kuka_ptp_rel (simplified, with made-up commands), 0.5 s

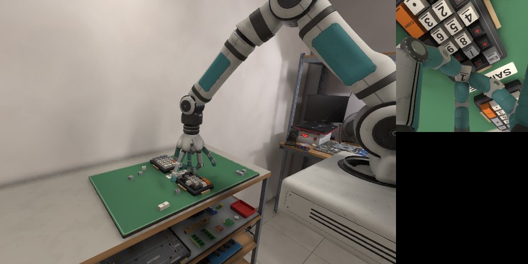R joints -19 34 106 -1 40 13, 558 168 59, 1 0 -100, 100 10 1, 15, tips 0 -15 132, 102 -33 138, 9 12 133, -9 12 132, -102 -33 138. Torso joints 698. Base. Camera -27 583 415, 76 -58 -27, -60 -80 4

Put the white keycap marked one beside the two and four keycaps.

PTP_REL {A1 -5.47, A2 -4.03, A3 8.59, A4 0.23, A5 -4.67, A6 -31.73}
GRIP(10.4)
